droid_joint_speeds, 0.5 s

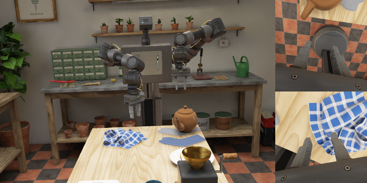R joints 105 -1 -119 61 -71 27 -71, 626 -78 996, 0 0 -100, 69 -72 0, 39. L joints 126 30 -112 126 -70 23 0, 427 200 1093, 0 0 -100, -9 -100 0, 39. Torso joints 760. Camera 2132 -11 1501, -97 -3 -24, -2 100 -5

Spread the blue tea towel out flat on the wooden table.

[-0.08, -0.03, 0.01, -0.06, 0.01, -0.05, 0.71, 0.64, 0.00, 0.00, 0.00, 0.00, 0.00, 0.00, 0.00, 0.64, 0.001]
